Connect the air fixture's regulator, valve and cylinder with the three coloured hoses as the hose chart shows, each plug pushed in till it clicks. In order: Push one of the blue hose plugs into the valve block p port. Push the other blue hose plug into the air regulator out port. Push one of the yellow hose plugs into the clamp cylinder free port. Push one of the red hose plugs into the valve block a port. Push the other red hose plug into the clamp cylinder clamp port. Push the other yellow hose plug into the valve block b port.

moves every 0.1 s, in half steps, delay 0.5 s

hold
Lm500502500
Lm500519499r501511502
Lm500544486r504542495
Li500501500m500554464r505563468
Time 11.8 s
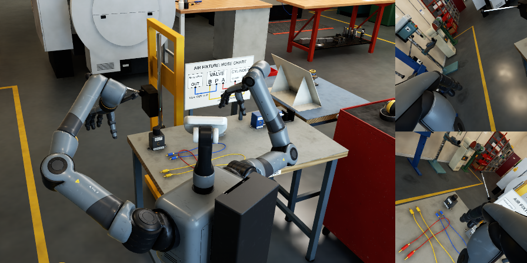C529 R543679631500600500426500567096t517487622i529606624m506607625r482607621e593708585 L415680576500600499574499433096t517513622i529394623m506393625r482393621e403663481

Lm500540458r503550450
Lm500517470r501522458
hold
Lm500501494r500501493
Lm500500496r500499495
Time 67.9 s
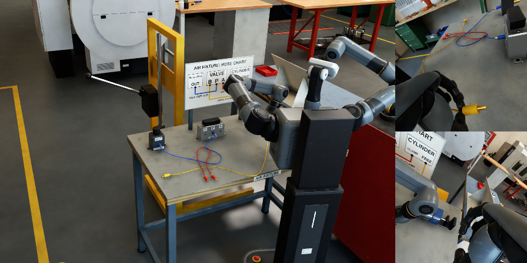C529 R657679720497600498484502599012t517526607i526567609m506544575r487540567e740662668 L599754732488597519550490586000t517465607i525447608m506455564r486457557e551679700

B500500459
B500500476
R497500503 L496500501
R495500503 L494500501
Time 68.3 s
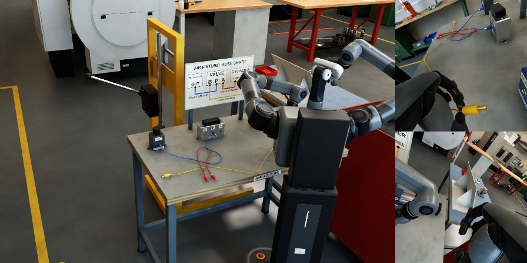C529 R677679712496600499503502600012t517526607i526567609m506544575r487540567e748662646 L623754735491597521566490575000t517465607i525447608m506455564r486457557e568679713

hold
hold
hold
hold
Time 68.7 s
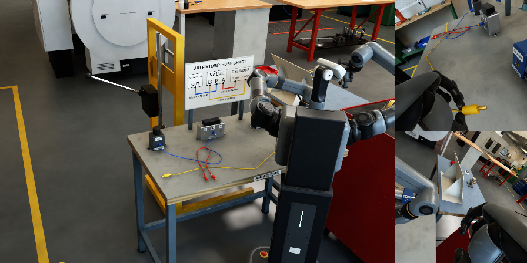C529 R688679706496600499514501599012t517526607i526567609m506544575r487540567e751663630 L636754735493597522574490567000t517465607i525447608m506455564r486457557e582679720

hold
hold
L503502512
L508504523
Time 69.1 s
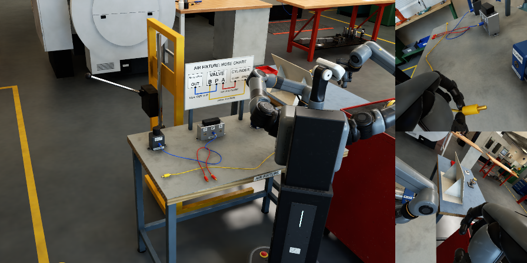C529 R687679707496600499514502599012t517526607i526567609m506544575r487540567e751662630 L635754735493597522573490567000t517465607i525447608m506455564r486457557e581679720

L514512540500502500500
L519520551
L515520544
L509514527
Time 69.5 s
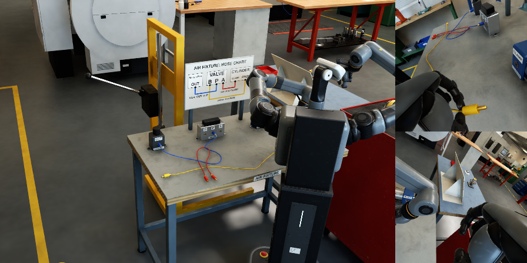C529 R687679707496600499514502599012t517526607i526567609m506544575r487540567e751662630 L635754736493597522573490567000t517465607i525447608m506455564r486457557e581679720

L505506511
L500502502
hold
hold
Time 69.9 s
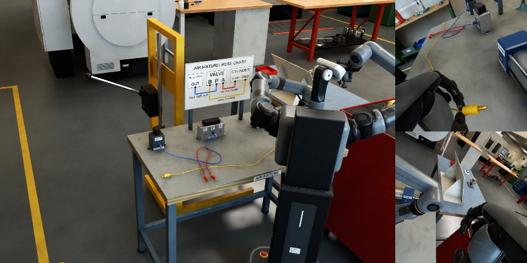C529 R687679707496600499514501599012t517526607i526567609m506544575r487540567e751662630 L638757745493597522574491567000t517465607i525447608m506455564r486457557e586682720

L497504511496498499500
L491508523491494496500
L485516539486486493500
L480518553482482492500
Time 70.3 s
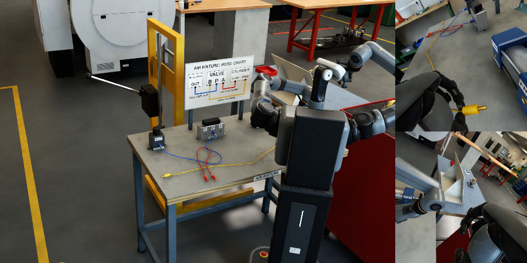C529 R687679707496600499514501599012t517526607i526567609m506544575r487540567e751662630 L639759747493597522574490567000t517465607i525447608m506455564r486457557e589684720

L479514549486488495500
L482506536
L489500521
L495498512
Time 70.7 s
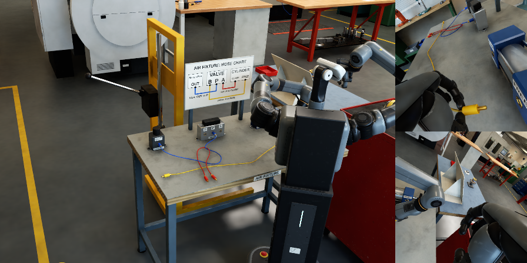C529 R687679707496600499514501599012t517526607i526567609m506544575r487540567e751662630 L638760750494598517571492570000t517465607i525447608m506455564r486457557e589685720

L498500507
L496500509
L495500512
L495498512
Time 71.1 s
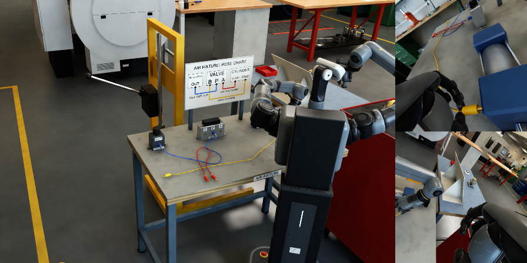C529 R687679707496600499514502599012t517526607i526567609m506544575r487540567e751662630 L634762760496600508566496575000t517465607i525447608m506455564r486457557e591692721

L493498512
L495500512
L495500512
hold
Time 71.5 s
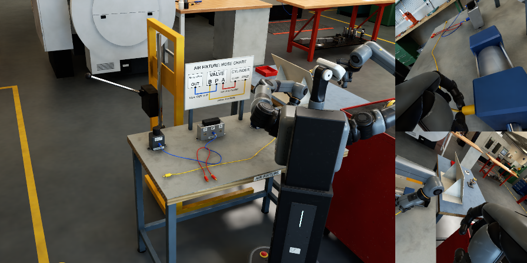C529 R687679707496600499514501599012t517526607i526567609m506544575r487540567e751662630 L633762761496600509566496575000t516465607i525446609m506455564r486457557e592692720

L494500508
hold
hold
L495502512t502493496i499509495
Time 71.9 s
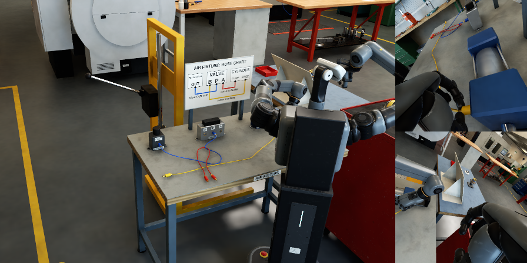C529 R687679706496600499514501599012t517526607i526567609m506544575r487540567e751662630 L632762763496600509566496575000t516464607i525446609m506455564r486457557e592692720

L492502517t503490495i499511493
L490502519i499512493
L491502521
L492500518
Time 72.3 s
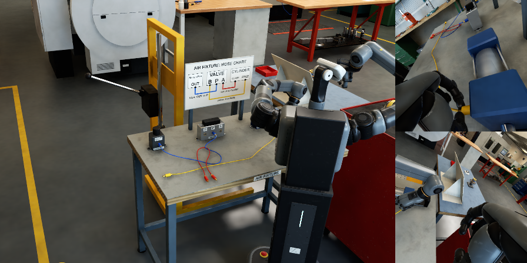C529 R687679706496600499514501599012t517526607i526567609m506544575r487540567e751662630 L632762763496600509566496575000t516464607i525446609m506455564r486457557e592692720

L491500521
Lt503491495m500500499
hold
hold
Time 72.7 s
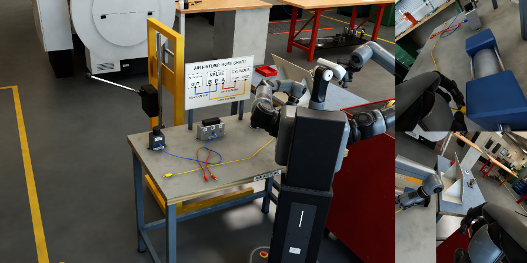C529 R687679706496600499514501599012t517526607i526567609m506544575r487540567e751662630 L632762764496600509566496575000t515463607i525445609m506455564r486457557e593693720

L492502517
L495502512
L498502507
L499502502
L500500498
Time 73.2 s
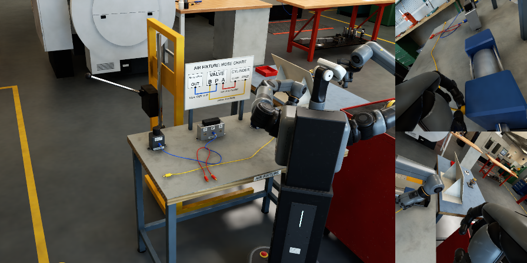C529 R687679706496600499514501599012t517526607i526567609m506544575r487540567e751662630 L632762764496600509566496575000t515461606i525444610m506455563r486457557e594693720

L503500495
hold
hold
hold
L503500495
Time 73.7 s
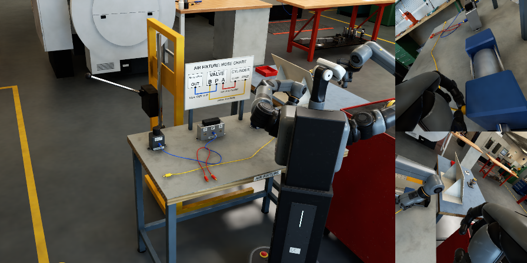C529 R687679706496600499514501599012t517526607i526567609m506544575r487540567e751662630 L632762764496599509566495575000t516462606i525445609m506455563r486457557e593693720

hold
L505498495
hold
hold
L501498498
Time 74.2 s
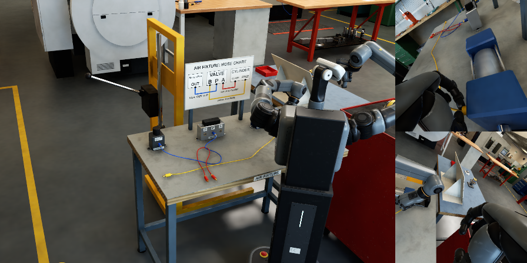C529 R687679707496600499514502599012t517526607i526567609m506544575r487540567e751662630 L632762764496600509565495575000t516462606i525446609m506455563r486457557e592693720

hold
hold
hold
L500500500
hold
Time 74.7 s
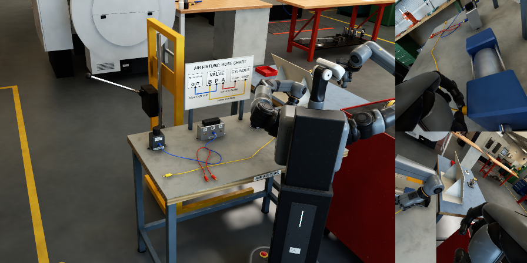C529 R687679707496600499514502599012t517526607i526567609m506544575r487540567e751662630 L632762764496600509566496575000t516463606i525446609m506455563r486457557e592692720

hold
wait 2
Lt503492497i499510494m500501501r500501501
Lt502498499i500502497m500501505r500502504
Lt502504501i501495499m500503508r500502506
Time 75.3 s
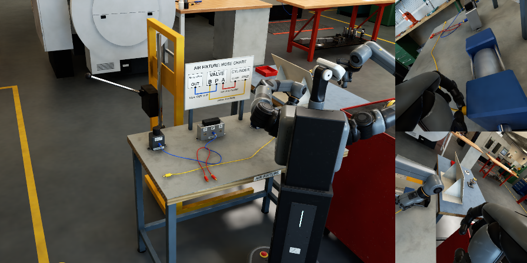C529 R687679707496600499514501599012t517526607i526567609m506544575r487540567e751662630 L632762764496600509566496575000t516463606i525446609m506455563r486457557e592693720

Lt501506502i501493500m500501508r500503507
Lt501506501i501493500m500499506r500500506
Lm500499504r500500504
Lt500501500i500499500
hold
R498506500 L502492493
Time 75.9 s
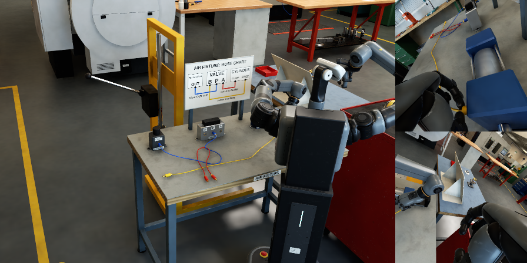C529 R687679707496600499514502599012t517526607i526567609m506544575r487540567e751662630 L632762764497600509566495575000t517465607i525443608m506457570r487459562e592692720

R497516503500498500500 L507482486
R494536508500494500500 L512470476
R489556513500492500500 L516458465
R484578519500490500500 L510456452t500505500i501495500e477460500
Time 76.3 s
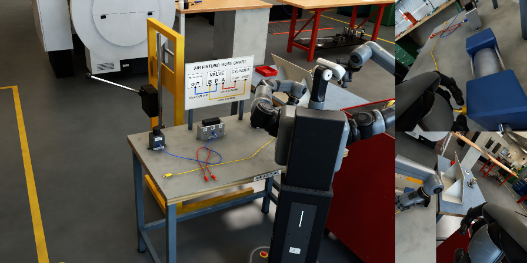C529 R687679707496600499514502599012t517526607i526567609m506544575r487540567e751662630 L632762764496600509566496575006t517469608i525438609m506457575r487460567e592692720

R481598523500488500500 L500464442498500499500e467454498
R477608524500488500500 L472472431e439454497
R477612524500486502500 L440478420496500499500
R476614527500486502500 L418480414
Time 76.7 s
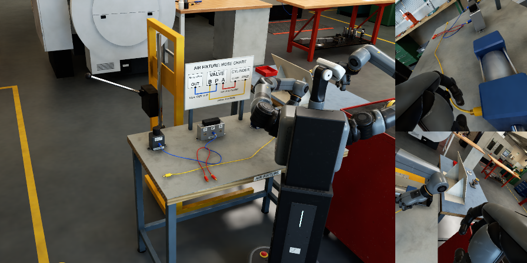C529 R686685708496600499511502599012t517526607i526567609m506544575r487540567e752663630 L634757760497600509566495575005t517469608i525438609m506457575r487460567e591690720

R476614527502486500500 L410486414494498500500
R476614527502486500500e500524548 L408490414
R478610526500486502500e498526548 L410492414494500500500
R481600523500486502500e495530547 L417494420494500500500
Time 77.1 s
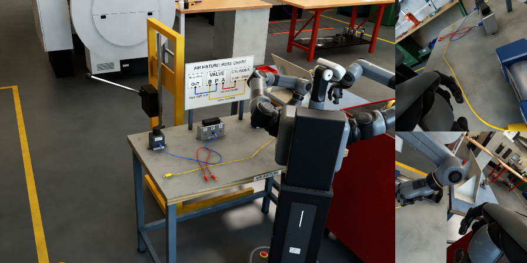C529 R682707713497600498502502600012t517526607i526567609m506544575r487540567e753667633 L631750746497600509566495575012t517474608i526433609m506457575r487460567e582680720

R484584519502490500500 L429496434
R489560513502494500500 L448498451
R494538508502496501500 L467498469496500501500
R498520507 L483500484
